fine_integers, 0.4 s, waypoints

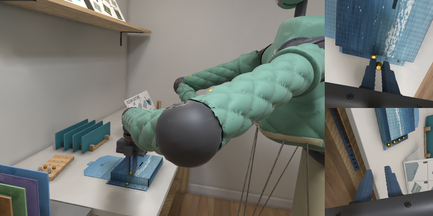R 448 -20 84, 71 -3 -71, 71 -3 71, 24. L 639 242 67, 1 1 -100, -100 3 -1, 13. Base. Camera 357 1085 517, 19 -96 -22, -98 -21 5
44823,-2005,8418,17929,17160,7099,2351,63860,24237,6679,-21813,22422,-68,1256,0,0,0

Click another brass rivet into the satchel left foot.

44802,-1997,8434,17936,17159,7105,2351,58671,24904,6220,-21850,22459,3,0,-2,0,1
